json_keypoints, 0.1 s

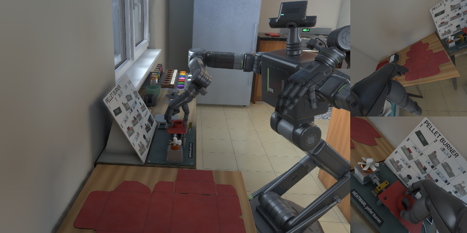R 535 -75 101, 0 0 -100, 100 -9 0, 40, tips 15 19 124, 24 74 125, 6 73 125, -10 42 56, -22 42 51. L 328 429 333, 0 0 -100, -100 0 0, 96, tips 15 12 123, 21 -106 124, 4 -106 125, -13 -107 122, -28 -104 102. Base. Camera 922 1155 630, -27 -89 -36, -96 28 2
{"right": {"points": [535.7, -74.6, 221.5, 505.6, -72.2, 101.5, 565.2, -77.8, 101.4], "thumb": [15.1, 18.8, 124.3], "index": [23.8, 73.8, 125.3], "middle": [5.6, 73.5, 125.2], "ring": [-10.4, 42.3, 55.8], "little": [-22.1, 41.6, 50.7]}, "left": {"points": [328.5, 428.9, 453.2, 270.3, 428.6, 333.3, 386.3, 428.6, 333.1], "thumb": [15.0, 12.0, 123.1], "index": [21.1, -105.6, 124.2], "middle": [4.0, -106.2, 125.3], "ring": [-12.6, -106.9, 121.5], "little": [-28.2, -104.4, 102.2]}, "base": [0.0, 0.0, 0.000]}

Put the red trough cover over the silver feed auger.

{"right": {"points": [537.9, -74.1, 221.4, 513.9, -73.0, 101.7, 559.1, -77.2, 101.2], "thumb": [17.5, 47.8, 116.7], "index": [22.2, 59.0, 122.1], "middle": [6.1, 59.2, 121.1], "ring": [-10.6, 42.5, 55.6], "little": [-21.8, 41.6, 50.5]}, "left": {"points": [328.6, 428.6, 453.2, 270.5, 428.5, 333.3, 386.5, 428.5, 333.2]}, "base": [0.0, -0.1, 0.000]}
